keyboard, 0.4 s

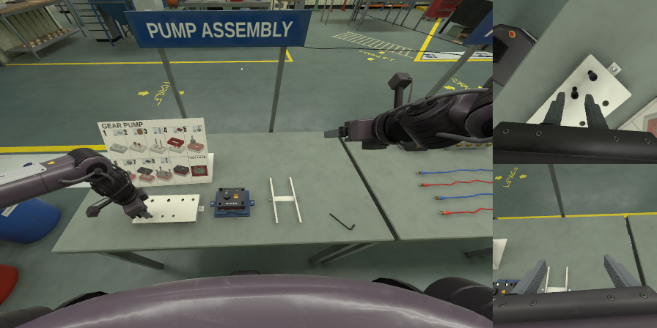R 280 309 358, -8 71 70, 99 0 12, 92. L -384 603 247, 0 100 0, -63 0 77, 32. Base. Camera 676, 0 78 62, 100 0 0

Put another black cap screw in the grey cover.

L> a1 f13 s1 x8
